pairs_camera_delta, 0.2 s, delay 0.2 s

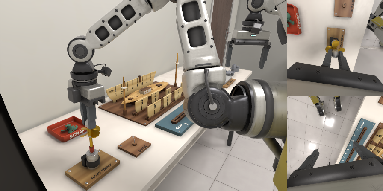R 374 -116 757, -1 93 38, -100 -5 7, 110. L -157 77 587, -2 93 37, 71 28 -65, 21. Base. Camera 1265, 1 -93 -38

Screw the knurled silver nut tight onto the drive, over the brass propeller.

R: position x=+0 y=+0 z=+0 | L: position x=+0 y=+0 z=+0 rotation rx=+0.0 ry=+1.9 rz=+0.8 grip=+24 | base forward=+0 left=+0 turn_left=+0.0
